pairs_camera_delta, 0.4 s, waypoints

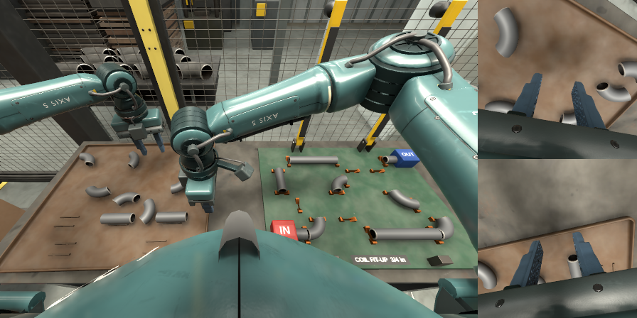R -70 96 430, 1 66 75, 2 75 -66, 41. L -260 -30 539, 1 66 75, 97 -20 16, 41. Base. Head 0 49. Camera 470, 0 -66 -75

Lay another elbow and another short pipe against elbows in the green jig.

R: position x=-105 y=+26 z=+2 rotation rx=+0.5 ry=-0.5 rz=-0.2 | L: position x=-90 y=+0 z=+23 rotation rx=-0.1 ry=-2.5 rz=-2.5 | base forward=+0 left=+0 turn_left=+0.0
